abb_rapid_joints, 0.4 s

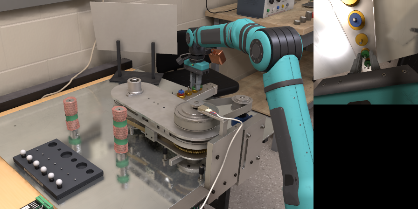R joints 87 29 78 0 73 67, 101 -869 78, 0 0 -100, 43 -90 0, 22. Base. Camera 638 534 730, -22 -87 -45, -97 25 0
MoveAbsJ [87.3,29.0,77.5,0.1,73.3,67.4], vmax, fine, tool0;
g_MoveTo 22.2;
Set_base [0.0,0.0,0.0];

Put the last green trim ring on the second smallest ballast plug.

MoveAbsJ [87.3,29.0,77.7,0.1,73.2,66.9], vmax, fine, tool0;
g_MoveTo 32.2;
Set_base [0.0,0.1,0.0];
